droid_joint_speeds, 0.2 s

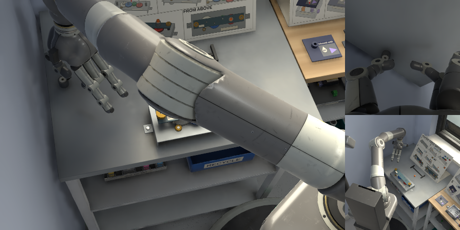R joints -32 64 -44 65 24 87 129, 729 151 51, -8 13 -99, -98 -21 5, 35, tips 0 -30 158, 30 122 159, 0 28 160, -30 125 157. Torso joints 683. Base. Camera 144 446 1004, 32 -37 -87, -71 -70 4

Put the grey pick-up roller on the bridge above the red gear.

[0.13, 0.30, -0.16, -0.56, 0.29, 0.19, 1.03, 0.77, 0.000, 0.000, 0.000, 0.000, 0.000, 0.000, 0.000, 0.000, 0.000, 0.000, 0.000, 0.000, 0.000, 0.000, 0.000, 0.00]
